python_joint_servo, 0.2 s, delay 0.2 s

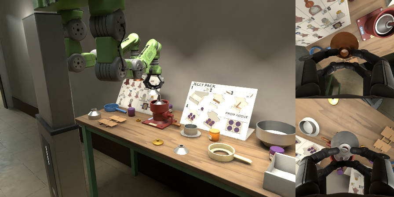R joints -28 -2 72 43 62 -150 -38, 485 20 1039, 0 0 -100, -62 79 0, 23, tips 18 -19 131, 18 20 131, -18 6 131, -18 -5 131. L joints 9 -6 88 32 62 -151 128, 524 268 1080, 0 0 -100, -27 -96 0, 24, tips 19 19 131, 18 -21 131, -18 -6 131, -18 5 131. Torso joints 810. Base. Camera -340 -966 1344, 59 76 -27, 78 -62 -3
right.servo_j([-0.493, -0.036, 1.256, 0.757, 1.076, -2.613, -0.670])
right.gripper.move(0.023)
right.move_thumb(0.018, -0.019, 0.131)
right.move_index(0.018, 0.020, 0.131)
right.move_middle(-0.018, 0.006, 0.131)
right.move_ring(-0.018, -0.005, 0.131)
left.servo_j([0.156, -0.109, 1.540, 0.559, 1.088, -2.630, 2.228])
left.gripper.move(0.024)
left.move_thumb(0.019, 0.019, 0.131)
left.move_index(0.018, -0.021, 0.131)
left.move_middle(-0.018, -0.006, 0.131)
left.move_ring(-0.018, 0.005, 0.131)
torso.move(0.810)
base.move(0.000, 0.000, 0.000)

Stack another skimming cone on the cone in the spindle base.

right.servo_j([-0.497, 0.417, 0.855, 0.617, 0.926, -2.425, -0.875])
right.gripper.move(0.008)
right.move_thumb(0.018, -0.011, 0.127)
right.move_index(0.018, 0.008, 0.125)
right.move_middle(-0.018, -0.005, 0.124)
right.move_ring(-0.018, 0.005, 0.124)
left.servo_j([0.157, -0.117, 1.548, 0.560, 1.091, -2.632, 2.231])
left.gripper.move(0.009)
left.move_thumb(0.018, 0.011, 0.127)
left.move_index(0.019, -0.009, 0.126)
left.move_middle(-0.018, 0.006, 0.124)
left.move_ring(-0.018, -0.006, 0.124)
